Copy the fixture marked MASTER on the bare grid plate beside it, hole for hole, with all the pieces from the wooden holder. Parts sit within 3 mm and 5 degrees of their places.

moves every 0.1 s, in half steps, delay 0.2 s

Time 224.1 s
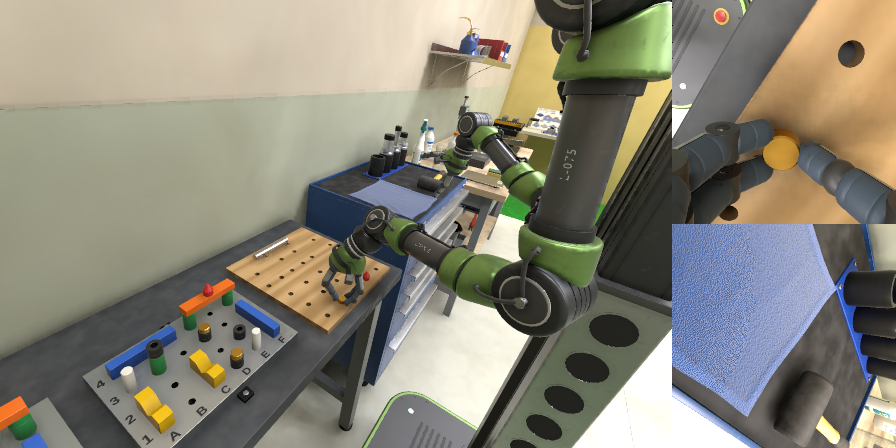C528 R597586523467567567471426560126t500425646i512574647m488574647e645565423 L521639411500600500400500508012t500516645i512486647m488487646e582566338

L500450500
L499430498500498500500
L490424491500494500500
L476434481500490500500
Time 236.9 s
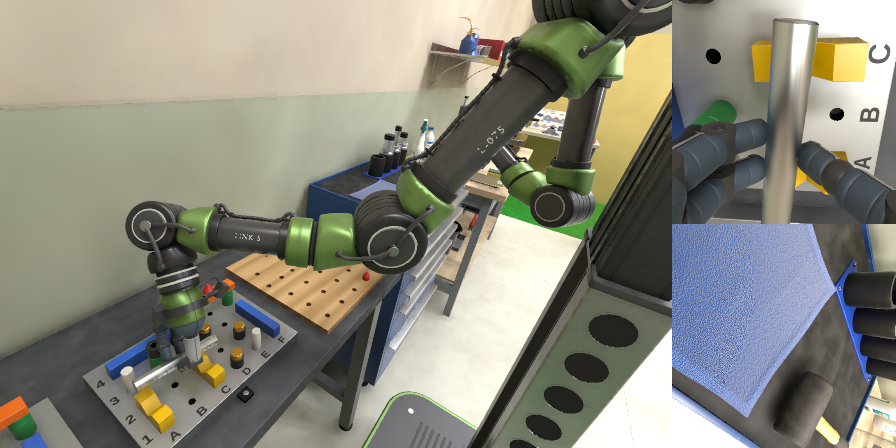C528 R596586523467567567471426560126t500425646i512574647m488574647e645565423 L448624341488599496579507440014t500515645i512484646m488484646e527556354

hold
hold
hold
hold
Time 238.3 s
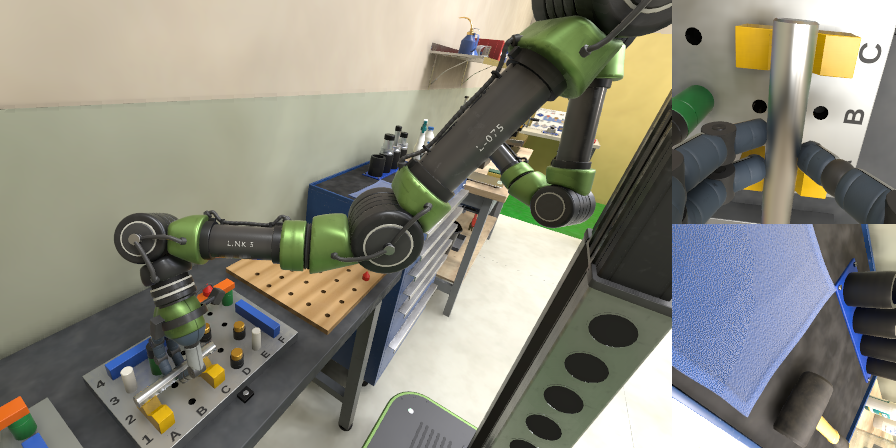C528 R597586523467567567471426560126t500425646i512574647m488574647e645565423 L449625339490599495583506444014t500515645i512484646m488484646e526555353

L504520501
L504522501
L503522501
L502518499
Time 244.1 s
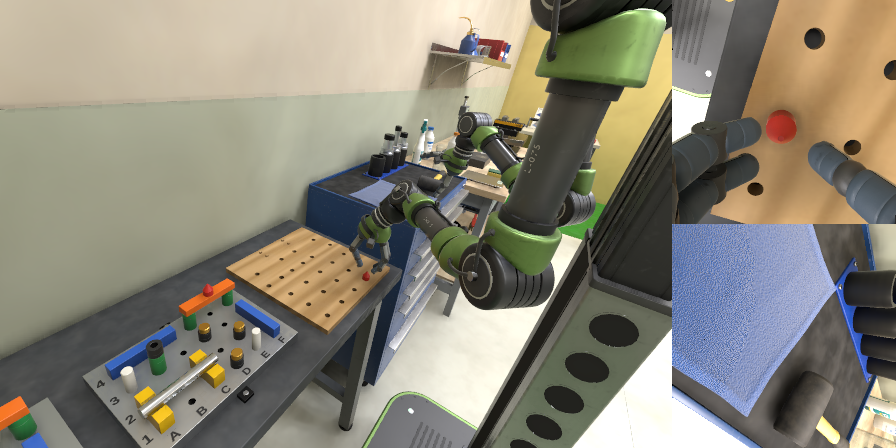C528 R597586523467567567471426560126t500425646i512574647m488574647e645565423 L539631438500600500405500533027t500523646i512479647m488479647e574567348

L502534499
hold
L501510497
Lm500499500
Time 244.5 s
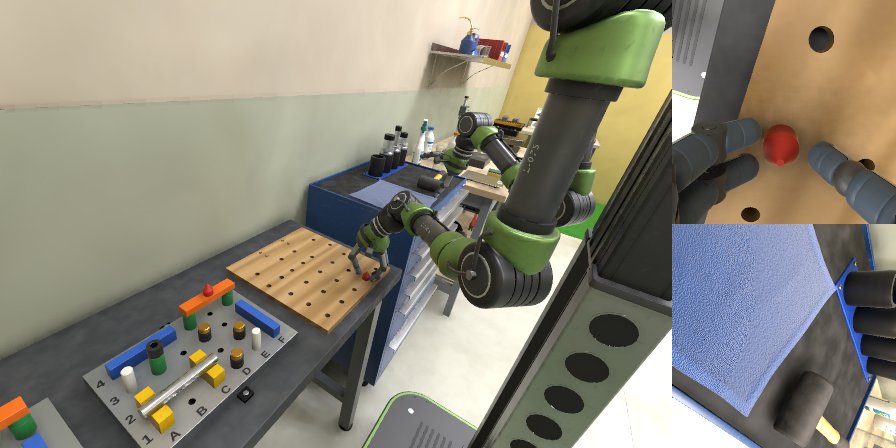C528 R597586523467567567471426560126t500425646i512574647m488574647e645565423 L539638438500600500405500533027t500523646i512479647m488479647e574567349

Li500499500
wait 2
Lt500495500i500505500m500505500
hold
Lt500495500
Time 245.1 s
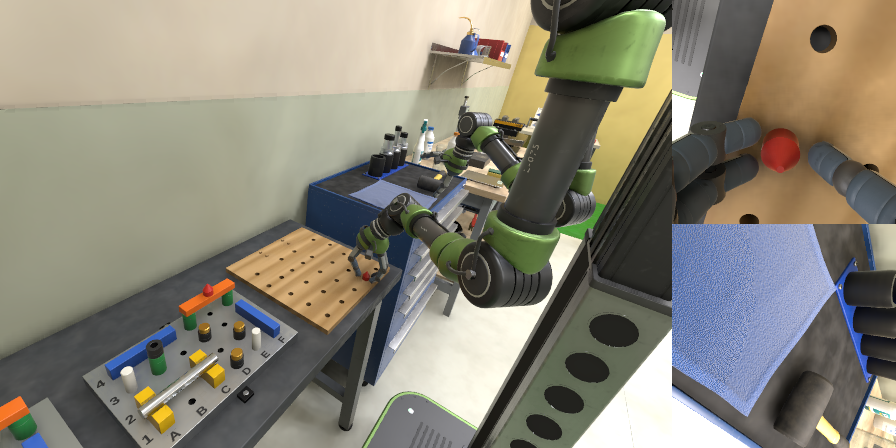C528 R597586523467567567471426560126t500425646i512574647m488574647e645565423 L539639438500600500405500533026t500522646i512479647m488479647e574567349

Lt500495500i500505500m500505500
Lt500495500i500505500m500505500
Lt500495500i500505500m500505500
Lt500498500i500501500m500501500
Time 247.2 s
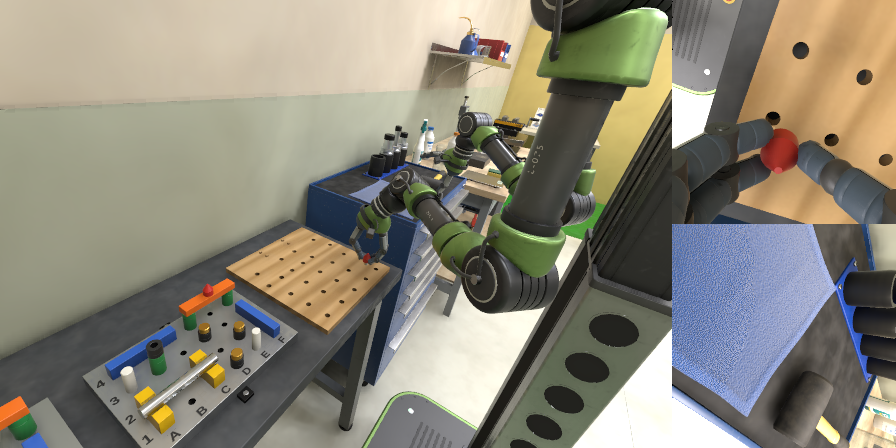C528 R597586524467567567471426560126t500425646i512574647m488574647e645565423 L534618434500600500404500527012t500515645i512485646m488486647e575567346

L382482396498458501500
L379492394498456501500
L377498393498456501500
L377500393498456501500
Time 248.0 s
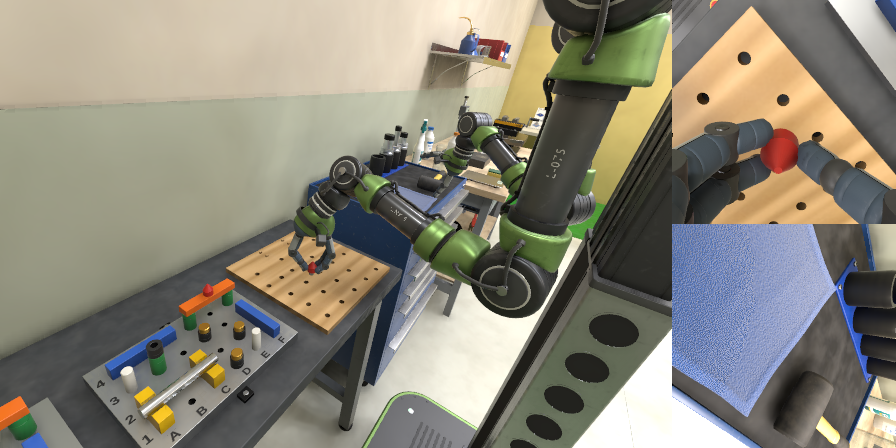C528 R597586523467567567471426560126t500425646i512574647m488574647e645565423 L497612402502600501402502481012t500515645i512485646m488486647e578567349

L377498393498456501500
L377498393498456501500
L377498393498456501500
L377498393498454501500
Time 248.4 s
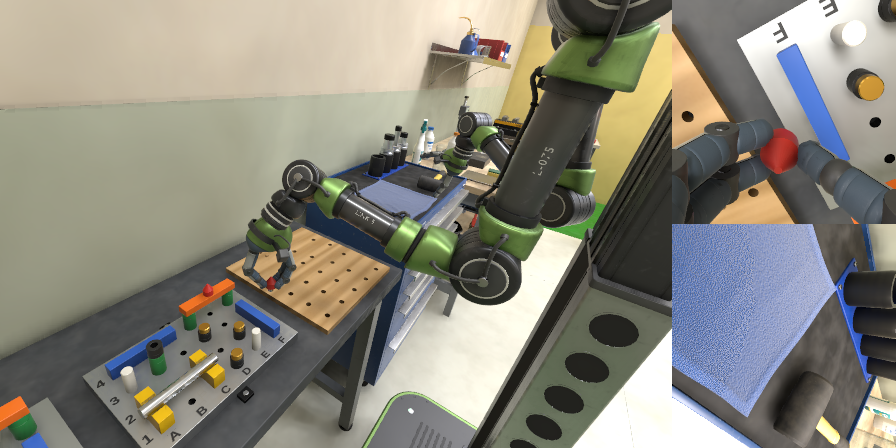C528 R597586523467567567471426560126t500425646i512574647m488574647e645565423 L473612382502600501411503454012t500515645i512485646m488486647e564567357

L377498393499454503500
L379498394499456503500i500508497m500509496
L388498402501460502500
L401498414500464500500
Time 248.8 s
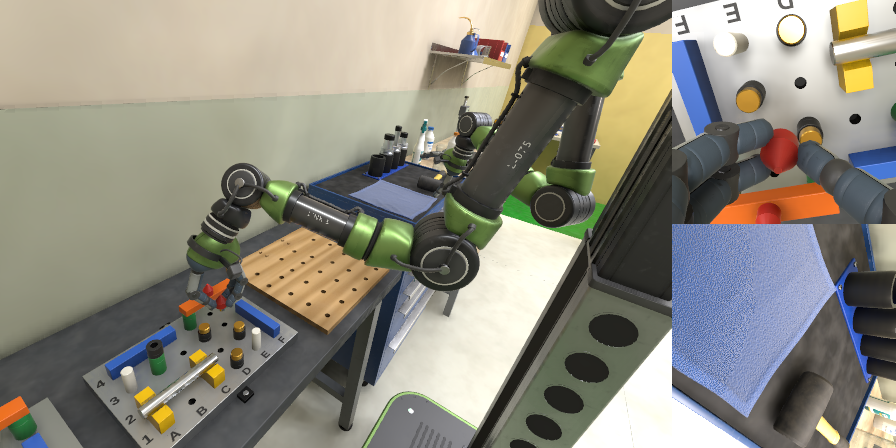C528 R597586523467567567471426560126t500425646i512574647m488574647e645565423 L454612367502600502424503435012t500515645i512485646m488486647e550565359

L426498435500472500500
L450498456498482501500
L475496477
L490496491499496503500
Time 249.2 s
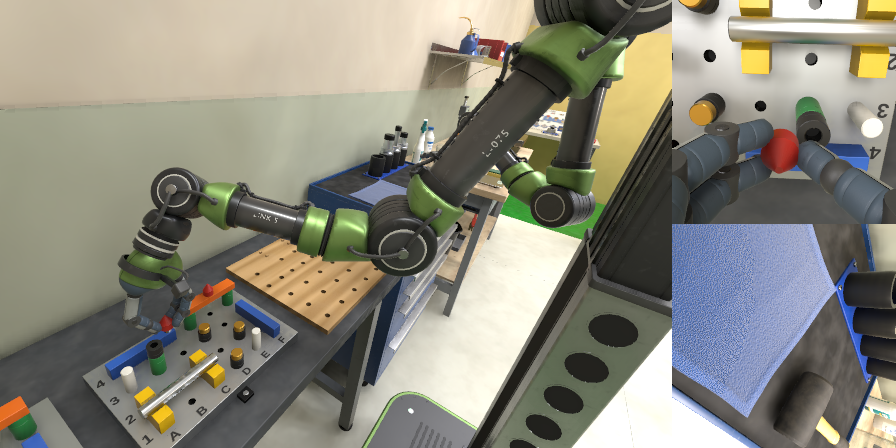C528 R597586523467567567471426560126t500425646i512574647m488574647e645565423 L436612352502600503441504420012t500515645i512485646m488486646e532558357

hold
hold
hold
hold
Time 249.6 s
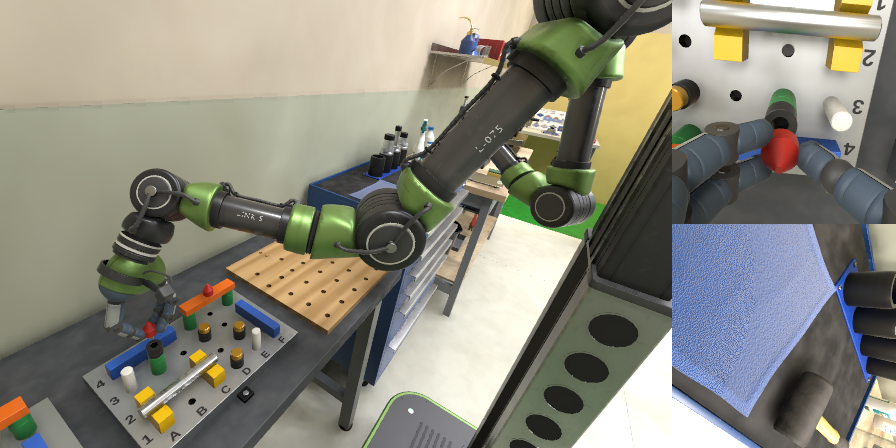C528 R597586523467567567471426560126t500425646i512574647m488574647e645564423 L433612349502600502444503417012t500515645i512485646m488486646e528556356

hold
L504498501
L505496502
hold
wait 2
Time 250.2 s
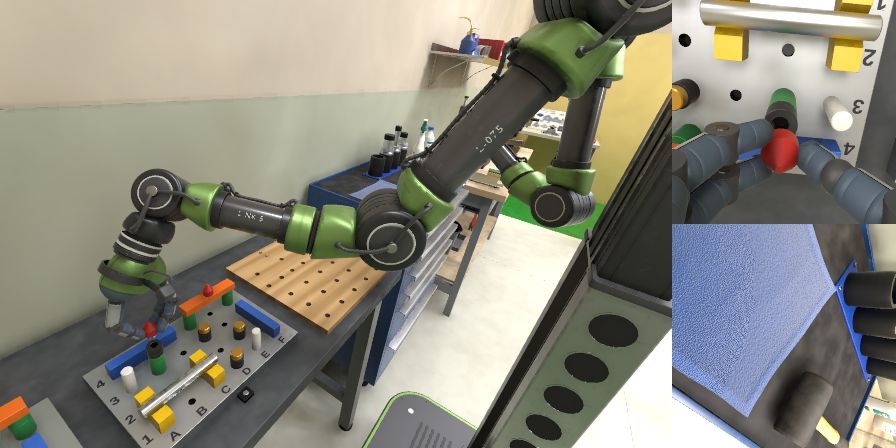C528 R597586523467567567471426560126t500425646i512574647m488574647e645565423 L433612349501600502444503417012t500515645i512485646m488486646e529557357

hold
L502506499
L503512501
L503518501
L503520501
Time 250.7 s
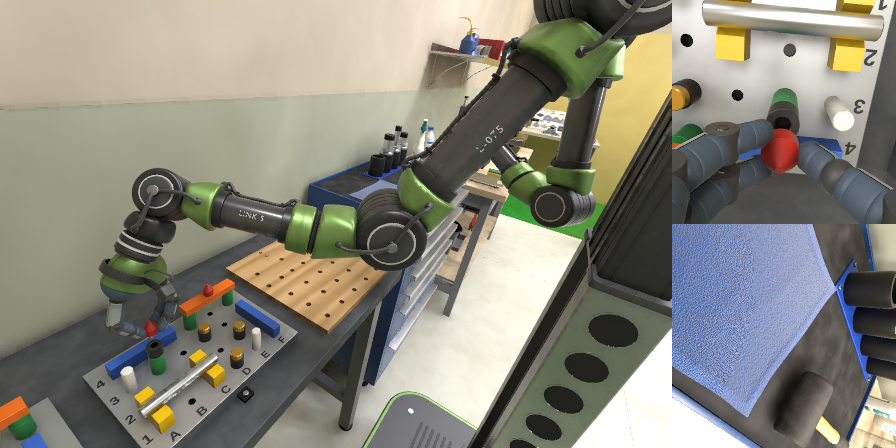C528 R597586523467567567471426560126t500425646i512574647m488574647e645565423 L433613349501600502444503417012t500515645i512485646m488486646e529557357

L502520499
L502518499
L502516499
L503514501
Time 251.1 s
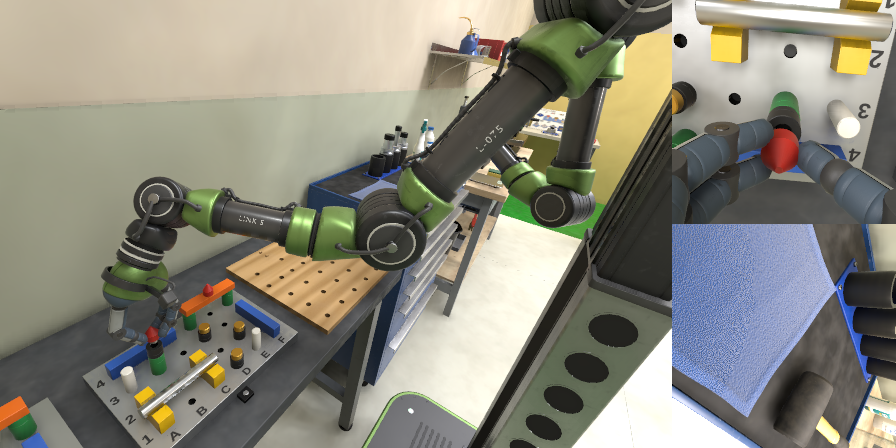C528 R597586523467567567471426560126t500425646i512574647m488574647e645565423 L433616349501600502444503417012t500515645i512485646m488486646e529557357

L503514501
L503512501
hold
hold
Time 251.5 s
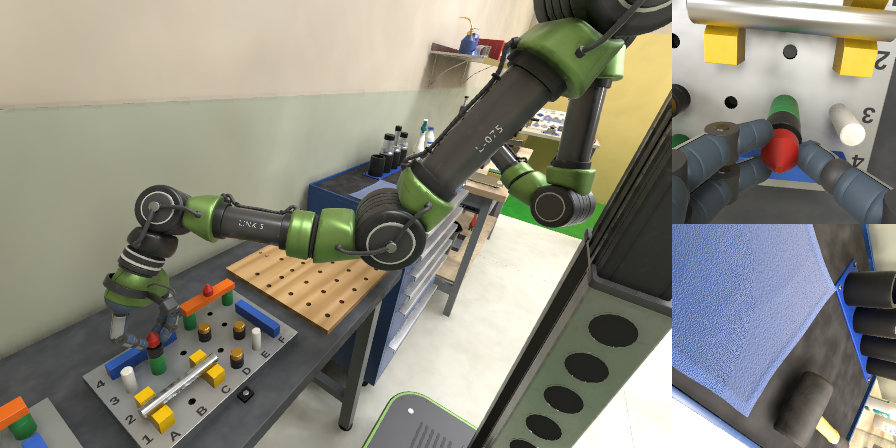C528 R597586523467567567471426560126t500425646i512574647m488574647e645565423 L433619349501600502444503417012t500515645i512485646m488486646e528557357

hold
Lt500494498i500506498m500506498
L502498499t500498499i500502499m500502499
L502496499t500501500i500499500m500499500
L502494499t500502500i500498500m500498500
L502484499t500503500i500497500m500497500
L504472501t500504500i500496500m500496500
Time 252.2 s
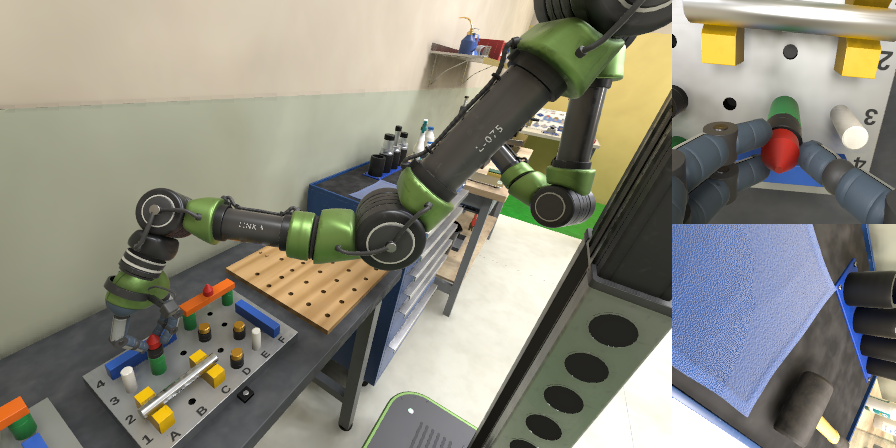C528 R597586523467567567471426560126t500425646i512574647m488574647e645565423 L433620349501600502444503417015t500517645i512484647m488485647e528556357

L510452511500504500500t500506500i500494500m500493500
L520438527500508500500
L540442554500514500500
L561456580498522501500
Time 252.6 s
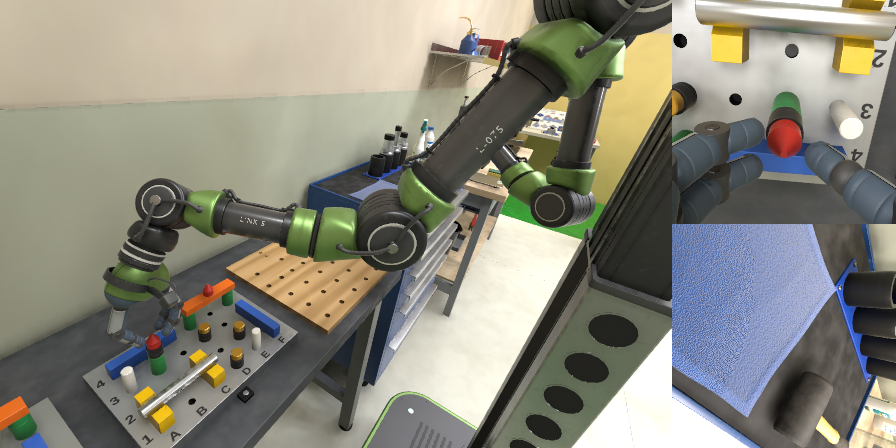C528 R597586523467567567471426560126t500425646i512574647m488574647e645565423 L434615350501600502443503418025t500522645i512479647m488480647e529557357

L581476607498528501500
L591488625498534501500
L598496633500536500500
L599498635500538500500
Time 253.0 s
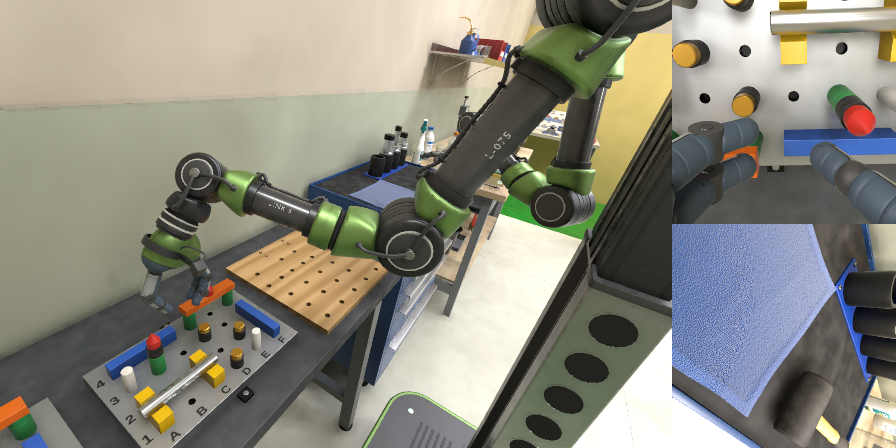C528 R597586523467567567471426560126t500425646i512574647m488574647e645565423 L444608364501600501433501426030t500524645i512477647m488477647e538561360

L600500636500536500500
L600500636500536500500
L600500636500536500500
L598502633502538499500
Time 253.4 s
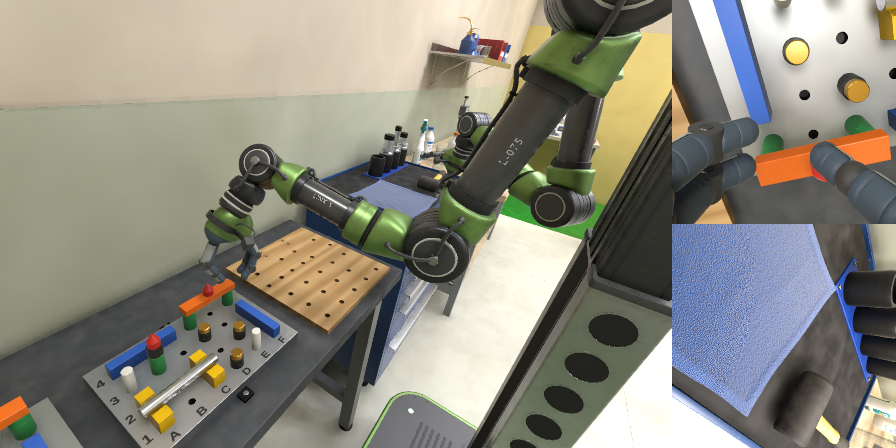C528 R597586523467567567471426560126t500425646i512574647m488574647e645565423 L461607388500600500418500442030t500524645i512477647m488477647e551565362

L591506625502534499500
L580512610502530499500
L559512583502522499500
L541512555502516499500
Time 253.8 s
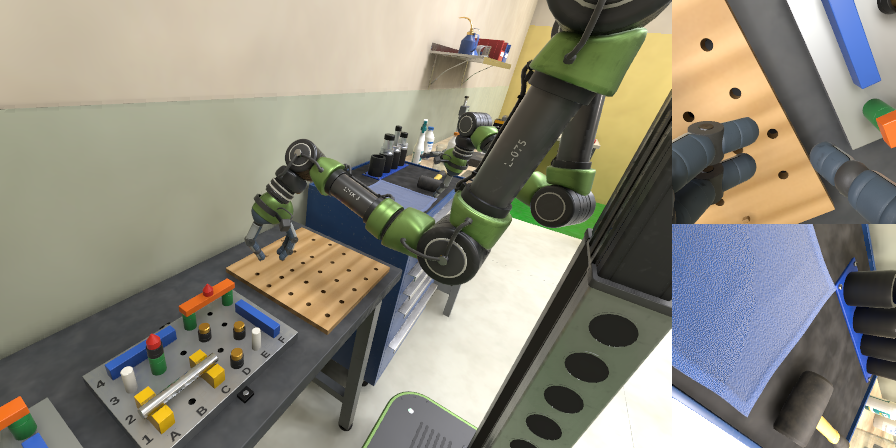C528 R597586523467567567471426560126t500425646i512574647m488574647e645565423 L479608412500600500407500463030t500524645i512477647m488477647e560566364

L521508529
L510504511
hold
hold
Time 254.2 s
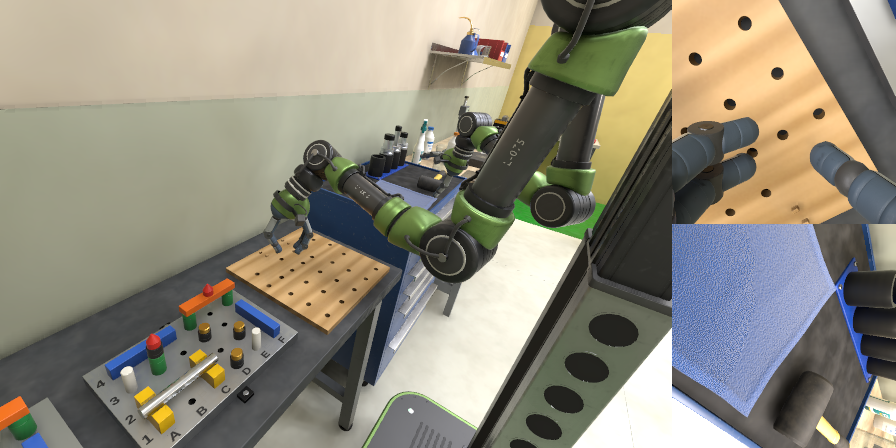C528 R597586524467567567471426560126t500425646i512574647m488574647e645565423 L484610419500600500405500469030t500524645i512477647m488477647e561566365

hold
hold
hold
hold
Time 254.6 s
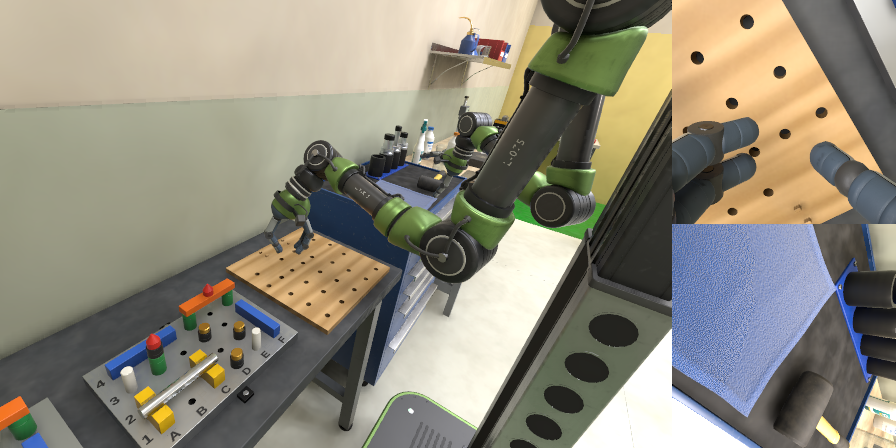C528 R597586523467567567471426560126t500425646i512574647m488574647e645565423 L484610419500600500405500469030t500524645i512477647m488477647e562566365

hold
L501498497
hold
hold
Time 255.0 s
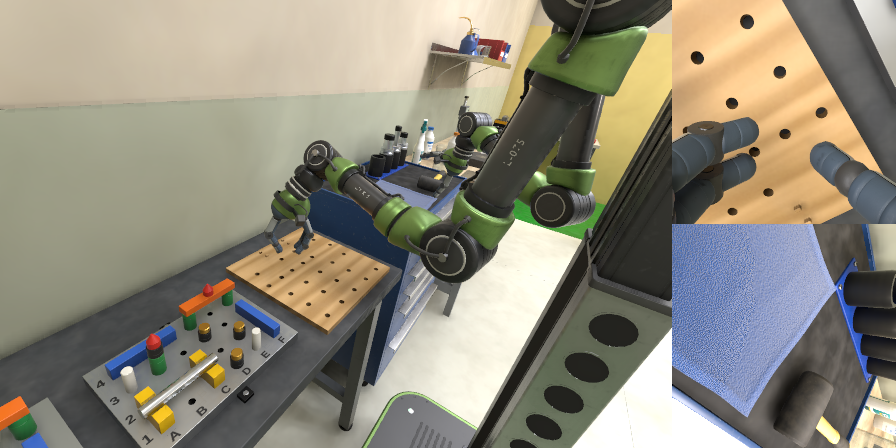C528 R597586523467567567471426560126t500425646i512574647m488574647e645565423 L484610420500600500405500469030t500524645i512477647m488477647e562566365

done
